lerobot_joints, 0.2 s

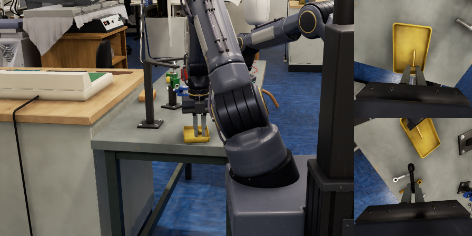R joints -43 71 -20 50 9 57 60, 580 182 89, 16 23 -96, 47 84 28, 8. L joints -4 35 -21 102 -12 42 -1, 451 295 28, -3 -1 -100, 4 -100 0, 13. Torso joints 475. Camera -963 304 543, 95 4 -31, 3 -100 -3
{"right_j1.pos": -42.8, "right_j2.pos": 71.5, "right_j3.pos": -19.8, "right_j4.pos": 49.5, "right_j5.pos": 9.5, "right_j6.pos": 56.9, "right_j7.pos": 59.9, "right_grip.pos": 8, "left_j1.pos": -4.5, "left_j2.pos": 35.3, "left_j3.pos": -21.1, "left_j4.pos": 102.4, "left_j5.pos": -11.6, "left_j6.pos": 42.2, "left_j7.pos": -1.4, "left_grip.pos": 12, "t1.pos": 475.4}

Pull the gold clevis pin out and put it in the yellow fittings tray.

{"right_j1.pos": -42.8, "right_j2.pos": 71.4, "right_j3.pos": -19.7, "right_j4.pos": 49.6, "right_j5.pos": 9.5, "right_j6.pos": 56.9, "right_j7.pos": 59.9, "right_grip.pos": 0, "left_j1.pos": -3.9, "left_j2.pos": 36.4, "left_j3.pos": -21.0, "left_j4.pos": 102.9, "left_j5.pos": -11.6, "left_j6.pos": 40.3, "left_j7.pos": -1.5, "left_grip.pos": 0, "t1.pos": 475.5}
